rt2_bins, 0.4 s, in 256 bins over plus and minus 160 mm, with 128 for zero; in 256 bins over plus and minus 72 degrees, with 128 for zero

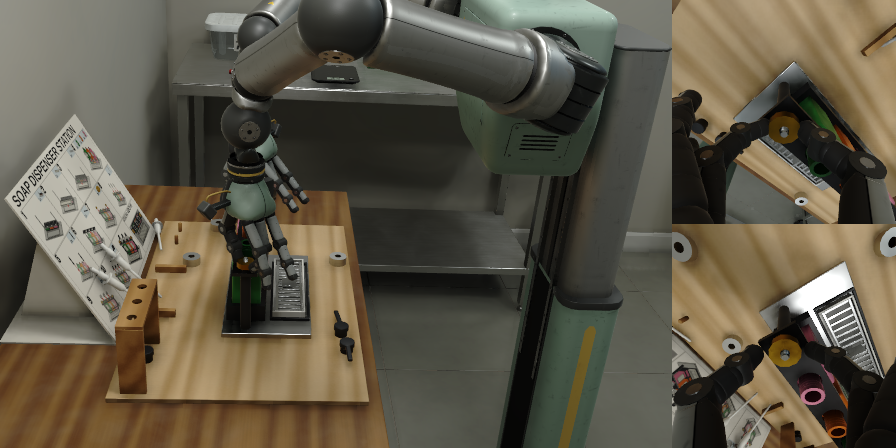R 506 -123 153, 0 0 -100, -90 44 0, 37, tips 0 -28 145, 23 103 129, 0 26 147, -23 102 129. L 505 127 153, 0 0 -100, 68 -73 0, 21, tips 0 21 144, 23 -78 145, 0 -18 146, -23 -88 141. Base. Camera 455 1258 764, -8 -90 -43, -100 6 6

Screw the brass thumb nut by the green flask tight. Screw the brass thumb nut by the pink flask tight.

0 128 128 128 128 128 128 182 128 128 128 128 128 128 128 128 128 128 128 128 128 128 128 128 128 128 210 128 151 139 128 128 128 128 95 147 128 128 128 128 128 128
